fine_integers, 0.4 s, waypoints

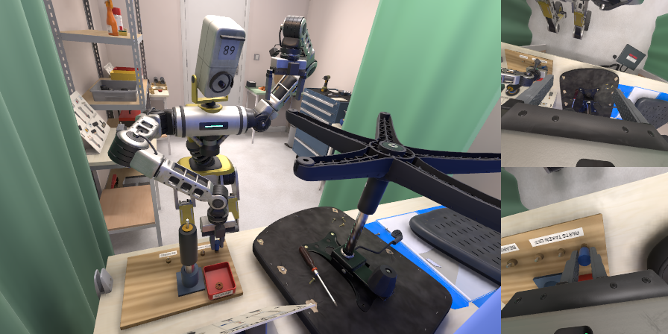R 430 -56 54, 0 0 -100, 1 100 0, 20. L 261 211 533, 0 0 -100, 0 100 0, 110. Base. Camera 1002 -207 707, -80 35 -49, 35 93 9
42977,-5579,5357,144,31394,12,2042,26136,21088,53308,-1,-31415,11,11000,0,0,0

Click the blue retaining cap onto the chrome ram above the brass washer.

43014,-5609,20515,138,31406,-4,0,26113,21087,53314,-1,-31417,10,11000,-15,1,-1
